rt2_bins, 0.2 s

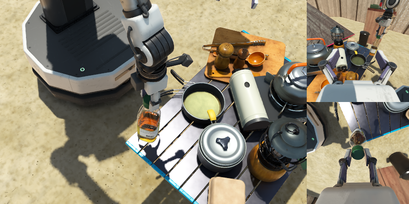R 613 -201 630, 0 0 -100, 96 -27 0, 35. L 569 186 692, 59 -80 -7, -80 -60 10, 96. Camera 923 -522 1395, -34 36 -87, 69 73 4

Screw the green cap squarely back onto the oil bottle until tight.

0 129 128 127 128 129 126 255 128 128 128 128 128 128 0
